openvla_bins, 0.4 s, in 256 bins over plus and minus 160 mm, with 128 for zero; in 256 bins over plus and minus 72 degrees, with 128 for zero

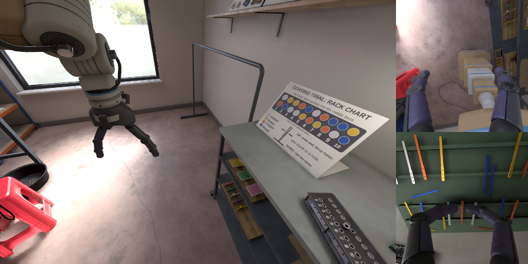R 679 374 310, 1 80 60, 22 58 -78, 13, tips 0 -15 130, 0 14 130. L -191 57 391, 0 81 59, 100 -2 3, 126, tips 0 75 146, 0 -74 147. Base. Head -2 36. Camera 1335, 0 -81 -59

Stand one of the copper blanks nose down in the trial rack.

127 137 134 128 128 128 26 128 128 128 128 128 128 128 128 128 128 128 128 255 128 128 128 128 128 128 128 128 128 128 128
